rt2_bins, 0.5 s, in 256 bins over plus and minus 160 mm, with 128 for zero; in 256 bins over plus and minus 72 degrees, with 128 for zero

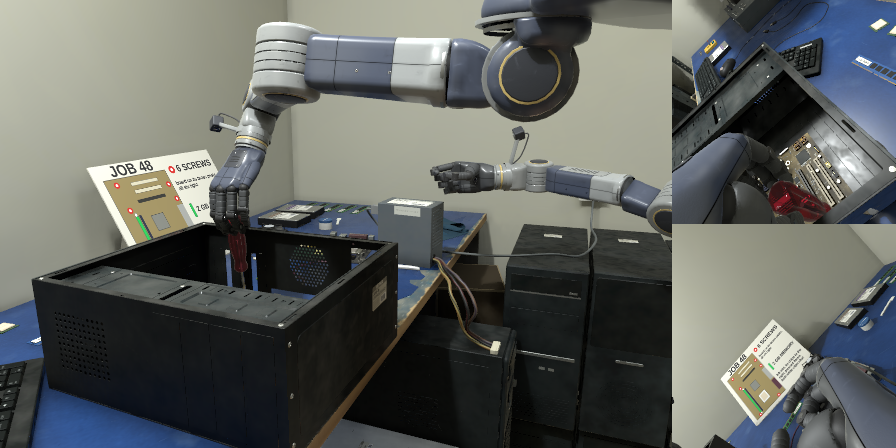R 595 -29 227, -12 99 -5, 99 12 1, 8, tips 18 31 106, 18 63 108, 7 44 74, -10 40 66, -21 39 60. L 525 468 184, 7 -11 -99, 58 -80 13, 23, tips 15 -29 124, 21 -68 125, 4 -66 125, -13 -62 121, -28 -65 109. Base. Camera -417 693 411, 88 -40 -24, -42 -91 -2

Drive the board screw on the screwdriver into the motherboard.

0 128 128 128 128 128 128 234 128 128 128 128 128 128 128 128 128 128 128 128 128 128 128 126 130 127 139 123 41 235 128 128 128 128 128 128 128 128 128 128 128 128 128 128 128 128 128 128
